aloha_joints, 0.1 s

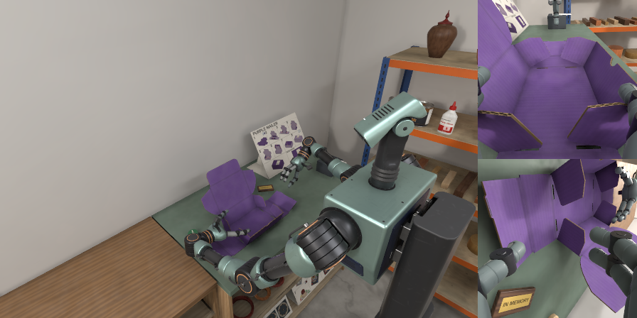R joints 43 23 55 70 -108 -90, 590 -259 126, -4 79 -61, 1 61 79, 63, tips 0 -41 145, 12 39 147, -12 40 147. L joints 31 10 51 90 -94 -12, 576 104 89, 3 -99 -14, -100 -2 -8, 126, tips 0 71 146, 12 -73 146, -12 -81 141. Torso joints 754. Base. Camera -194 714 1008, 66 -55 -51, -66 -75 -4
[0.550, 0.183, 0.889, 1.578, -1.636, -0.213, 1.00, 0.000, 0.071, 0.146, 0.012, -0.073, 0.146, -0.012, -0.081, 0.141, 0.744, 0.400, 0.957, 1.227, -1.887, -1.572, 0.50, 0.000, -0.041, 0.145, 0.012, 0.039, 0.147, -0.012, 0.040, 0.147, 0.754, 0.000, 0.000, 0.000]

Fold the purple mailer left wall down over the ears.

[0.560, 0.181, 0.848, 1.575, -1.629, -0.290, 0.88, 0.000, 0.059, 0.150, 0.012, -0.064, 0.149, -0.012, -0.069, 0.147, 0.750, 0.399, 0.941, 1.216, -1.881, -1.619, 0.50, 0.000, -0.041, 0.146, 0.012, 0.040, 0.147, -0.012, 0.039, 0.147, 0.753, 0.000, 0.000, 0.000]
